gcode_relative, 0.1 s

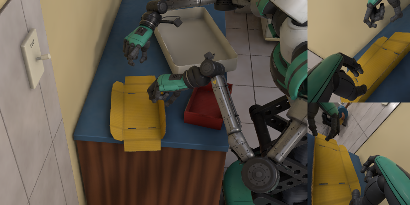R 596 -137 94, 19 28 -94, 50 80 34, 27, tips 16 18 107, 16 77 108, 6 43 74, -10 40 66, -21 39 59. L 513 44 82, 28 -4 -96, -92 28 -28, 26, tips 15 -26 125, 23 -67 126, 7 -68 126, -10 -41 65, -22 -39 59. Base. Camera 554 1113 981, -1 -76 -65, -100 2 -1

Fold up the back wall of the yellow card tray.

T1 G91 G1 X0.0 Y0.0 Z0.0 A0.0 B0.0 C0.0 S27.6
T2 G91 G1 X3.6 Y0.7 Z0.6 A0.3 B0.3 C-4.0 S29.4
T2 M100 (ring) 0.1 0.9 0.8
